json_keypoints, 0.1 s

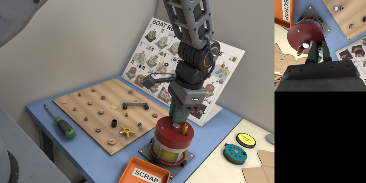R 520 -99 109, 0 0 -100, 58 82 0, 15. Base. Camera 58 -277 455, 70 49 -52, 64 -75 15
{"arm": {"points": [519.9, -99.1, 229.4, 509.5, -113.6, 109.4, 529.9, -84.8, 109.4]}, "base": [0.0, 0.0, 0.000]}

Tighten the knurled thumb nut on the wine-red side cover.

{"arm": {"points": [520.0, -98.9, 229.3, 513.8, -107.2, 109.4, 525.8, -90.8, 109.3]}, "base": [0.2, 0.0, 0.000]}
